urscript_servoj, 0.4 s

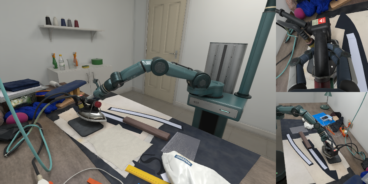R joints 19 26 64 54 143 -15 -23, 606 -504 134, 42 -64 -64, -91 -30 -30, 22, tips 0 -22 121, 10 17 124, -10 12 124. Torso joints 634. Camera 967 199 485, -70 -62 -36, -67 74 3
servoj([0.3231, 0.4586, 1.1147, 0.9470, 2.4897, -0.2614, -0.3966])
rq_move(202)
set_thumb([0.000, -0.022, 0.121])
set_index([0.010, 0.017, 0.124])
set_middle([-0.010, 0.012, 0.124])
set_torso([0.634])

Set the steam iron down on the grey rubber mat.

servoj([0.4233, 0.2924, 1.2852, 0.7474, 2.5317, -0.2830, -0.4319])
rq_move(238)
set_thumb([0.000, 0.007, 0.106])
set_index([0.010, -0.013, 0.110])
set_middle([-0.010, -0.014, 0.109])
